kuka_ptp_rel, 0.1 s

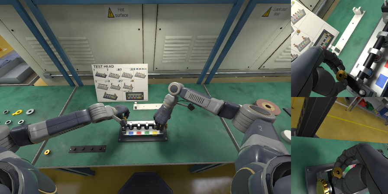R joints 36 68 -94 79 106 -87 -99, 396 -106 121, 0 0 -100, -78 63 0, 18, tips 14 31 124, 23 64 124, 5 63 124, -10 40 61, -21 39 55. L joints 57 69 -110 110 40 -50 40, 448 126 120, -1 1 -100, -87 49 1, 18, tips 16 -31 123, 24 -64 124, 5 -64 124, -10 -40 62, -21 -40 56. Torso joints 652. Base. Camera 112 -1 710, 66 -1 -75, -2 -100 0

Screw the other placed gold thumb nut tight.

R: PTP_REL {A1 2.33, A2 -0.68, A3 -0.18, A4 2.20, A5 -1.38, A6 2.69, A7 5.30}
R: GRIP(2.8)
R: SET_thumb({thumb_x 0.0, thumb_y -2.9, thumb_z 2.1})
R: SET_middle({middle_x 0.2, middle_y 1.0, middle_z 1.5})
R: SET_ring({ring_x 0.1, ring_y -0.1, ring_z -1.8})
L: PTP_REL {A1 -1.33, A2 3.45, A3 -1.52, A4 -2.05, A5 9.06, A6 4.53, A7 -10.00}
L: GRIP(2.5)
L: SET_thumb({thumb_x -1.1, thumb_y 1.7, thumb_z 1.0})
L: SET_index({index_x 0.0, index_y -1.2, index_z 0.1})
L: SET_middle({middle_x -0.2, middle_y -1.2, middle_z 0.2})
L: SET_ring({ring_x 0.0, ring_y -0.1, ring_z -1.7})
L: SET_little({little_x -0.4, little_y 0.2, little_z -1.7})
